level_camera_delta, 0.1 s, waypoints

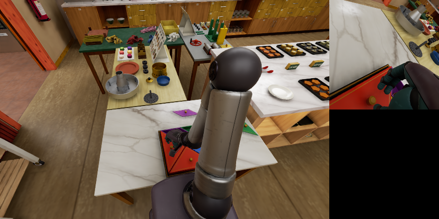R 43 726 354, 0 100 2, -64 -2 77, 26, tips 15 27 125, 24 67 126, 6 67 125, -10 40 66, -21 39 60. Base. Camera 825, 0 76 65, 100 0 0

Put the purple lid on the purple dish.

R518487543499502500505t500497500i500502500m500502500r500500500l500500499 B501500501
